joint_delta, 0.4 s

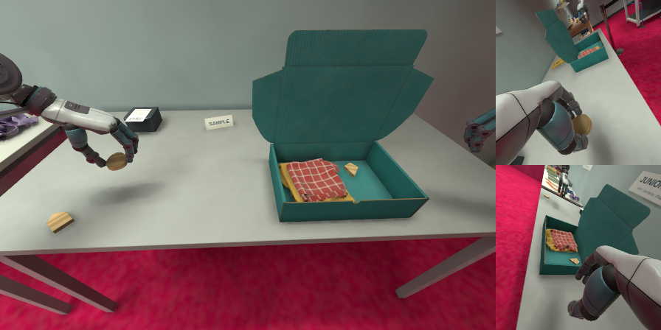R joints 104 96 -61 93 123 -78 -57, 565 -635 206, 0 0 -100, 58 81 0, 50, tips 21 23 153, 30 93 155, 6 93 154. L joints 112 70 -71 105 111 -69 -40, 682 319 150, 1 0 -100, -31 95 0, 45, tips 21 -26 153, 30 -91 155, 6 -92 154. Torso joints 332. Base. Head -5 42. Camera 248 -7 488, 74 -7 -67, -9 -100 0

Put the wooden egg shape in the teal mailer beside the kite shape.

R499500499500501501499499t500500500i500500500 L509437498561452520602485t501492499i500506499m500501500 B500500500 E499499
